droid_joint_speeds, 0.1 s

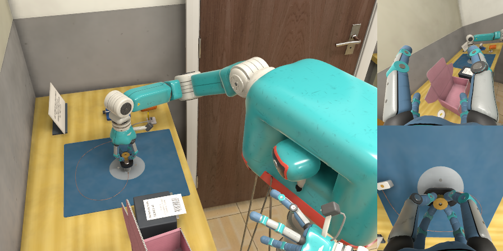R joints -3 58 9 107 -120 104 166, 321 -534 58, 0 -1 -100, 93 38 -1, 22, tips 0 -17 124, 18 0 123, 0 18 124, -18 0 123. L joints 25 40 -2 140 -99 54 -68, 370 116 382, 38 -92 -7, -83 -38 42, 126, tips 0 73 123, 73 0 123, 0 -73 123, -73 0 123. Torso joints 516. Base. Camera 752 407 996, -46 -63 -62, -80 59 0

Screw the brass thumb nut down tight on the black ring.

[-0.02, 0.13, -0.12, -0.02, 0.10, -0.14, -0.71, 0.80, 0.000, -0.015, 0.001, 0.014, 0.000, 0.002, 0.000, 0.012, 0.001, -0.013, 0.000, 0.002, 0.01, 0.00, -0.01, 0.00, -0.01, 0.00, 0.01, 0.00, 0.000, 0.000, 0.000, 0.000, 0.000, 0.000, 0.000, 0.000, 0.000, 0.000, 0.000, 0.000, 0.000, 0.000, 0.000, 0.00]
